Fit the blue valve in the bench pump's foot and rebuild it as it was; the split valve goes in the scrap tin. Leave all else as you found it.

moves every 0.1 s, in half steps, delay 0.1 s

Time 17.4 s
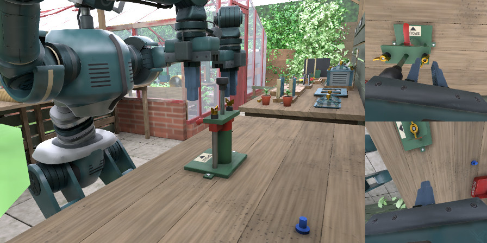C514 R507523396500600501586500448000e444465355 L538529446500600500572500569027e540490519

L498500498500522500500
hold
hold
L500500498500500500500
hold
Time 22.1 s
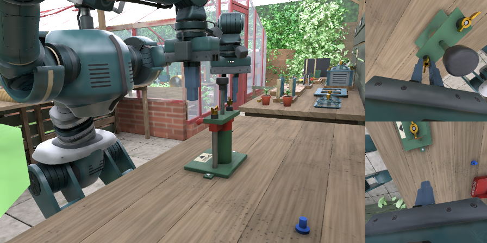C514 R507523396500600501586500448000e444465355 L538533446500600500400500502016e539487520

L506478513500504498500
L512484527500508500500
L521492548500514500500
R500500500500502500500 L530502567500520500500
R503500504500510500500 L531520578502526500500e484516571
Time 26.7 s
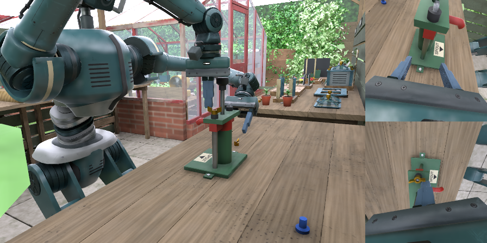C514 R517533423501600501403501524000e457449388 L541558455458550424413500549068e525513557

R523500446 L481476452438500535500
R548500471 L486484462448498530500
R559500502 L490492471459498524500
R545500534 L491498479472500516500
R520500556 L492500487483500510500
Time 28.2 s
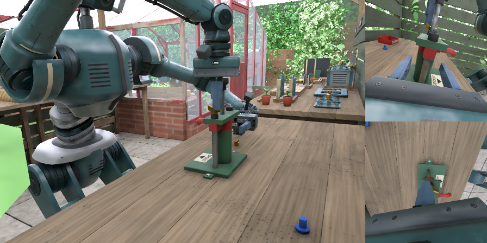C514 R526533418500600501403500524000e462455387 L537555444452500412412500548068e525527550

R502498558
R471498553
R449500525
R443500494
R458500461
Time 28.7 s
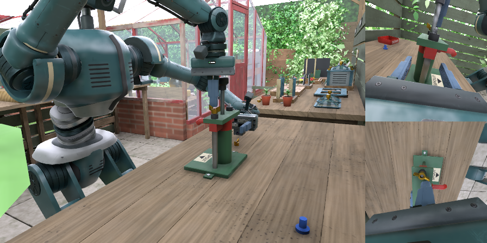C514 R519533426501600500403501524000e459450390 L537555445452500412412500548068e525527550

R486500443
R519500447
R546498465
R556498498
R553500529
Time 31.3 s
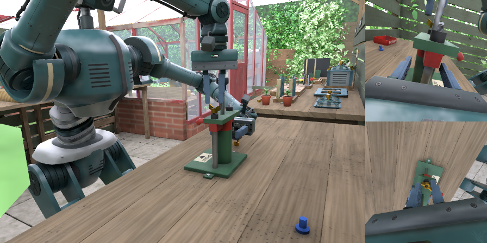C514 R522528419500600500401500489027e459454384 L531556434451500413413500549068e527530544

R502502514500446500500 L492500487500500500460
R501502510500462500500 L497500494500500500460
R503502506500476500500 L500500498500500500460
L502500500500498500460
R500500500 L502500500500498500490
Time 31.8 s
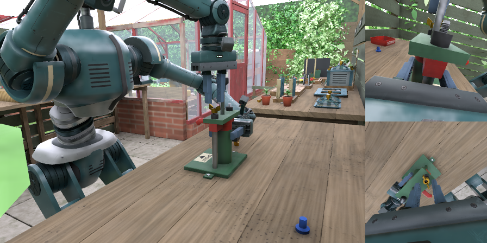C514 R522529422500600500412500452027e461456383 L530556432451500413413500549054e528531543

L502500500500500500490
L502500500500500500490
hold
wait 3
R500502500500496500500
R500504500500492500500
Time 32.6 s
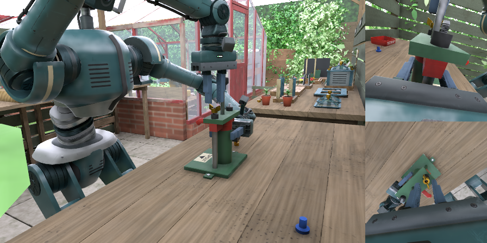C514 R522529422500600500413500451027e461456382 L530556432451500413413500549054e528531543

R500508500500490500500
R500512498500486500500
R500514498500486500500
R500516500502490500500
R500514500500494500500
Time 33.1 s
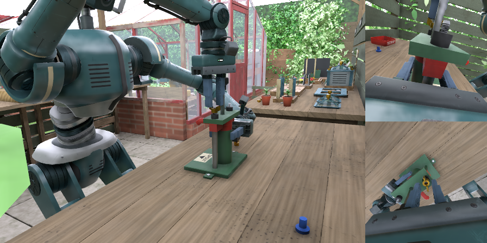C514 R522532422500600501418501442027e462458381 L530556432451500413413500549054e528531543

R500512500
R500508500
hold
hold
R500500500502500500473
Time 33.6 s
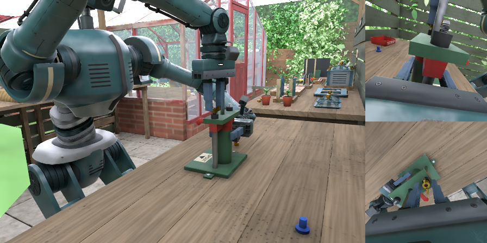C514 R522534421500600500419500441027e462459381 L530556432451500413413500549054e528531543

hold
R500500500500500500500
hold
R500500500500496500500
R500500500500474500500
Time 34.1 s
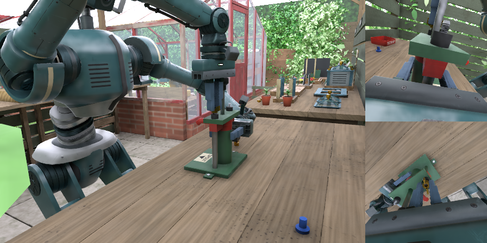C514 R522534421501600501420501441016e462459381 L530556432451500413413500549054e528531543

R500500500500448500500
R500500500500422500500
R500500502500404500500
R500500502500396500500e506522487
R502500502500394500500
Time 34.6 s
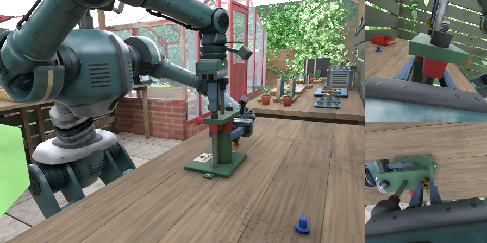C514 R522534421500600501480501402016e463464377 L530556432451500413413500549054e528531543

R502500502500394500500
R502500502500396500500
R500500502500396500500
R501500504500394500500
R501500504502394500500e505516491
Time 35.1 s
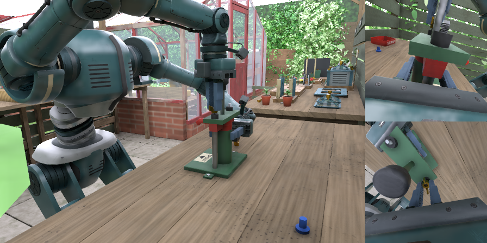C514 R522534421500600500571500429016e465471373 L530556432451500413413500549054e528531543

R501500504502398500500
R501500504502408500500
R501498504500424500500
R501496504502456500500
R501494504502484500500
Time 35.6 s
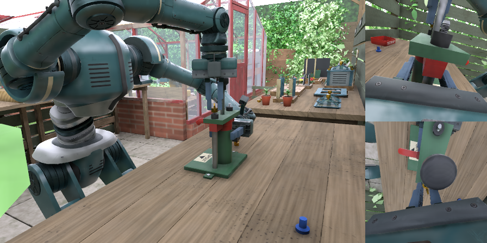C514 R522534421500600500600500495016e466474372 L530556432451500413413500549054e527531543

R501494504
hold
hold
hold
R500488502
R500478498500504500500
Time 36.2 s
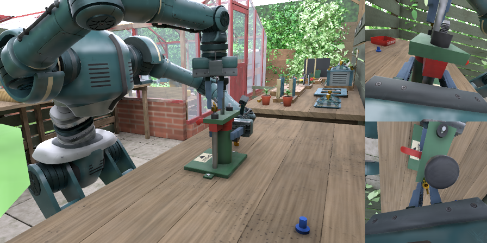C514 R522533421500600500600500496016e466474372 L530556432451500413413500549054e528531543

R494478483500518500500
R487486467500534500500
R479494450500554500500
R475500437500572500500
R477512439500582502500e461486465
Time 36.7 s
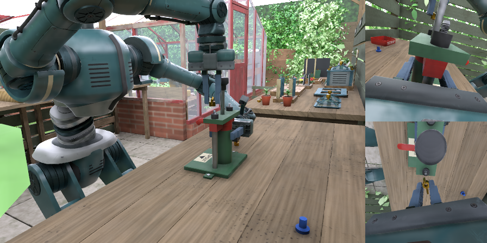C514 R519529413501600500594499465016e459471365 L530556432451500413413500549054e528531543

R483524448500584502500
R488534457500586500500
R495542462500586500500
R498548470500586500500 L500498500500500500500
R501554476500586500500 L500494500500502500500
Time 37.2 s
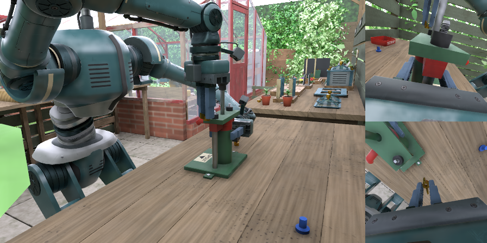C514 R515537400500600501541501409016e453471359 L530556432451500413413500549054e528531543

R501560478498588500500e502504500 L500486500
R501570480500586500500e506508501 L500476500
R500584488500578500500 L500464500
R499596492500566500500 L498458500
R500592498500546500500 L498454500498502500500
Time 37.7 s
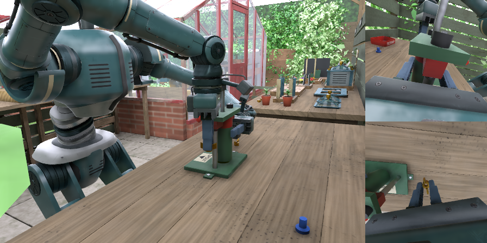C514 R515557396500600501465501406016e456476359 L530552432451501413413500549054e528529544

R498580500500528498500 L498452500e505478505
R498564500500514498500 L498452500e505478505
R498550502 L498452500e503482508
R500532502 L500448500e503480508
R500518500 L498446502
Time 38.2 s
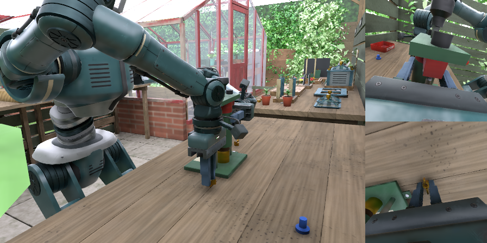C514 R515576395500600501448501414016e461484360 L530541432450501413413500550054e529523546

L498446502
L498448500496500501500
L500456500
L500466500
L500478500
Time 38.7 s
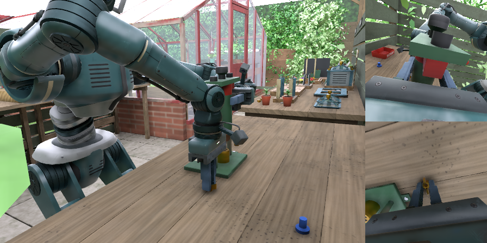C514 R515577395501600501448501414016e461484360 L530530432450500413413500550054e529519548

L498486500
L498490500
hold
hold
hold
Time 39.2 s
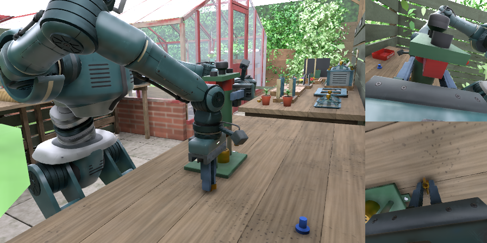C514 R515577395500600501448501414016e461484360 L530528432450500413413500550054e529519548

R500500500
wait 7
R500500500500500500511 L502494500
R498498500 L508494499
R496488501 L518492499
R494476503 L526492498
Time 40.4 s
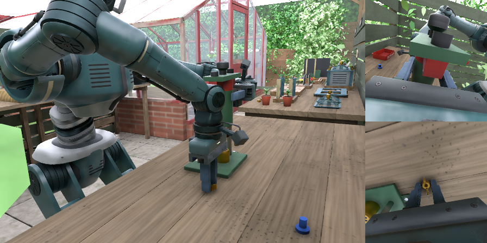C514 R515577395500600501449501414027e460484360 L531528432450500413413500550054e530519547

R489462510497500496500 L536492499
R479454521495500491500 L545494502
R461458542490500483500 L553494507
R446470562487500478530 L558494512
R448478576484500476500 L559492520
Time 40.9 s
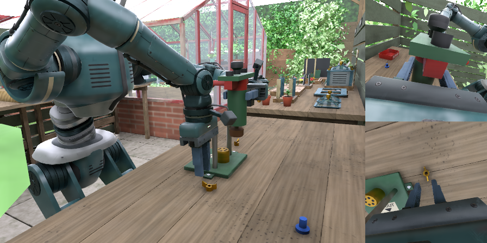C514 R509567402509599495448501414027e457471362 L543528433450500413413500550054e532519543

R461480582484502474500 L554492525
R494484588484502474500 L546494524
R525488589486500476500e549482602 L538494523
R547492590486500476500e549496606 L529494518
R556492585489500477500 L520492515
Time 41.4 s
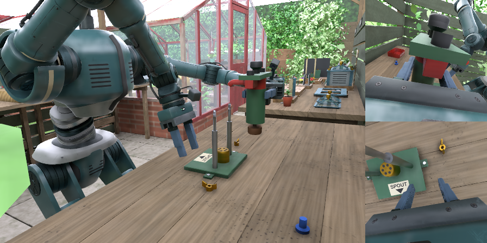C514 R507563425532593481449500414057e468463387 L557528439450500413413500550054e533519540

R558496567491500481500e539532563 L512492510
R557502545494500485500e534552527 L509492505
R555510515497500490500e526556500
R549514491497500496500e515540492
R534512485
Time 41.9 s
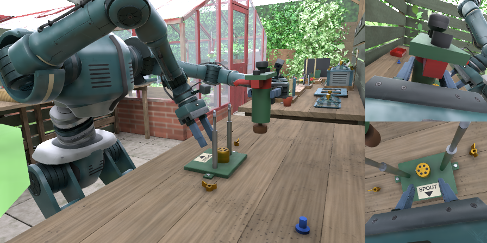C514 R523563437544586474448501415057e476474394 L560528441450500413413500550054e533519540

R521508489
R509502493
hold
hold
hold
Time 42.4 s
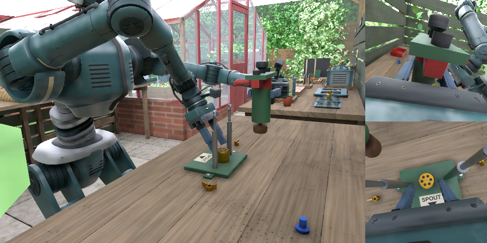C514 R527565435544586474448501414057e476476394 L560528441450500413413500550054e533519540

hold
R498500500
hold
R496500501 L496490501
L496488501
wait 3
R502508498
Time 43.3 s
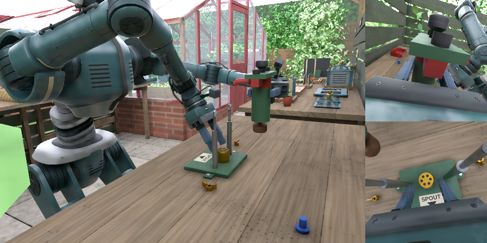C514 R527565435544586474448501414057e476476394 L559528441450500413413500550054e533519540

R507518495e507526489
R511524492e510542482
R511526490
R509520495
R506512497
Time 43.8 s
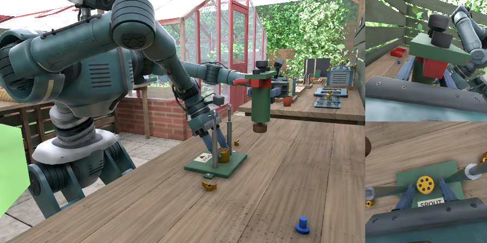C514 R530571433544586474448500414057e478483391 L559528441450500413413500550054e533519540

hold
hold
R498500500500500500476
hold
hold
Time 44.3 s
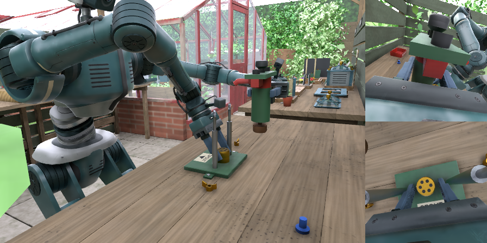C514 R530572433544586474448500414048e478483391 L559528441450500413413500550054e533519540

hold
hold
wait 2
R498498500500500498490
hold
hold
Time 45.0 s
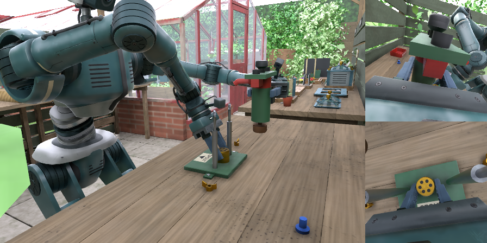C514 R530572433545586474448501414041e478483391 L559528441450500413413500550054e533519540

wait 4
R500498500
hold
hold
R498486500
R498472500
R498460500
R494454503500500500500
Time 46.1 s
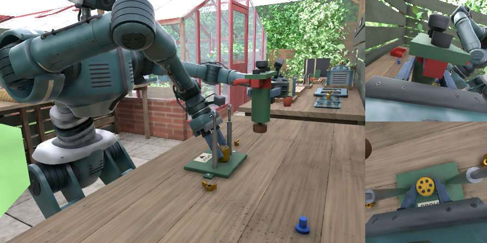C514 R530568432544586474448501414041e477481390 L559528441450500413413500550054e533519540

R479464509
R466480517
R450494521
R442498516
R438502491e490484489
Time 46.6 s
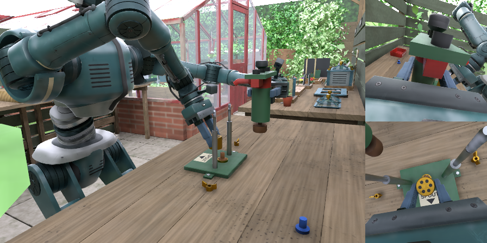C514 R522562436544586474448501414041e476476390 L559528441450500413413500550054e533519540

R442504460e481482466
R446508433e472484445
R448510418e466486432
R452510420e464490434
R458508431e466494444
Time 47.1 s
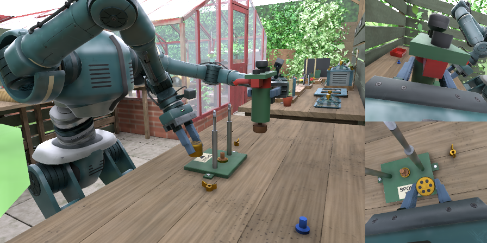C514 R507565422545586474448501414041e468472376 L559528441450500413413500550054e533519540

R468516446e474502457
R476526461e488514473
R487534480e502524488
R495538495e514528502
R498530500
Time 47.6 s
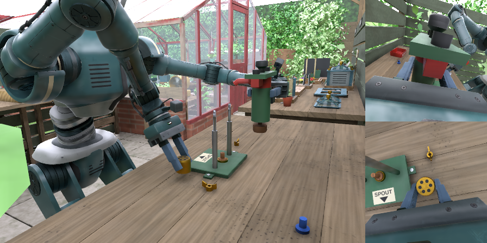C514 R501572411544586474448501414041e466476370 L559528441450500413413500550054e533519540

R498518500500500500517
hold
R498502500
hold
hold
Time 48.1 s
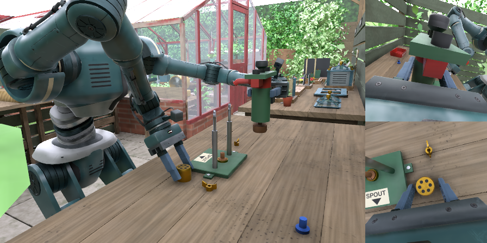C514 R501575411544586474448501414058e467479370 L559528441450500413413500550054e533519540

hold
R498486500
R498472500
R501454504
R506444511500500500471e483458506
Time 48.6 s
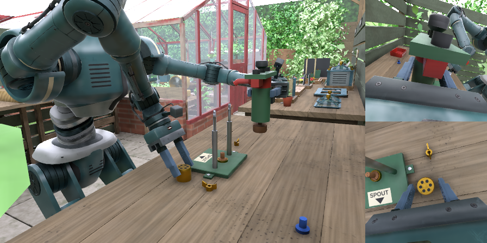C514 R501570411544586474448501414058e465475369 L559528441450500413413500550054e533519540

R516454530e499466524
R527472551e520486542
R540486571e537504559
R548492584e542514571
R550494586e540518571
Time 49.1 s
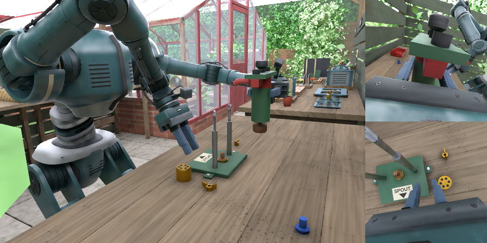C514 R510562426544586474448500415029e470472382 L559528441450500413413500550054e533519540

R547496576e533518564
R545498550
R544500524
R542506498
R538514485
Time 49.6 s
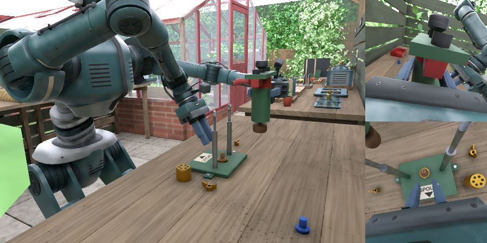C514 R523563437544586474448500415029e476476392 L559528441450500413413500550054e533519540

R526516484
R513514490
R503508495
R500502500
hold
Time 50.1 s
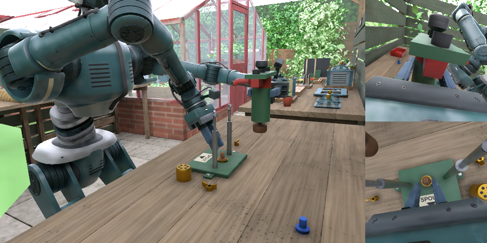C514 R527566434544586474448501415029e477479391 L559528441450500413413500550054e533519540

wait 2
R502506498
R505516495
R509522495
R511524492
R507518495
